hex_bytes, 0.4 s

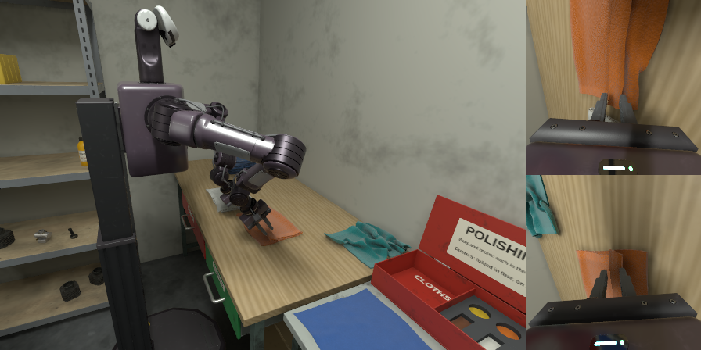R 35 573 943, 51 82 25, -74 57 -37, 21. L -66 575 1127, 51 82 25, -74 57 -37, 21. Base. Camera 1441, 1 34 94, 100 -3 0

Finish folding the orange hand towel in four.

7FC7E66EA6F57F6801CE58067E86E66E3804803CEA800800800
